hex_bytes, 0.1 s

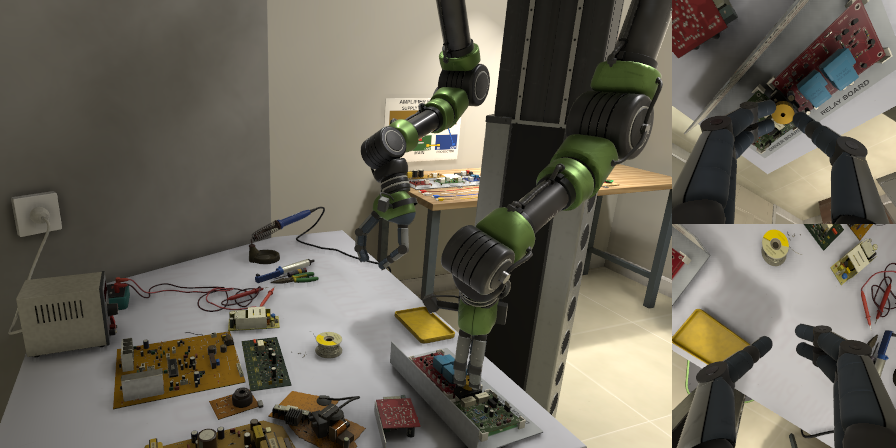R 90 408 1006, -34 91 -23, -88 -23 42, 25, tips 0 -22 145, 12 21 146, -12 21 147. L 229 487 713, 0 100 -1, 41 1 91, 19, tips 0 18 146, 12 -17 147, -12 -18 146. Base. Camera 543, 1 31 95, 100 -2 0

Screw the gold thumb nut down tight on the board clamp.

8027FC7FF800800800CC68008008008008008008008008007FE7F87FD8037FD552D6A80080080080080080080080D80D800800800
